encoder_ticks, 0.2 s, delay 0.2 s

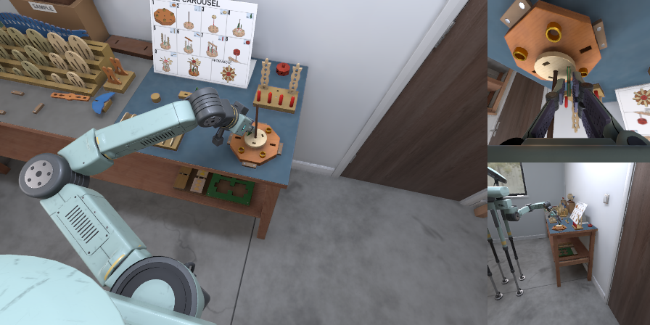R joints -68 94 76 124 95 66 151, 739 -32 926, 51 -30 -80, 51 86 0, 13. Torso joints 609. Base. Camera 254 -129 1541, 50 12 -86, 24 -97 0
1270,3122,2918,3456,3133,2800,3771,13,609,0,0,2048

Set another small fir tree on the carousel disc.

1258,3126,2895,3462,3112,2814,3777,13,608,0,0,2048
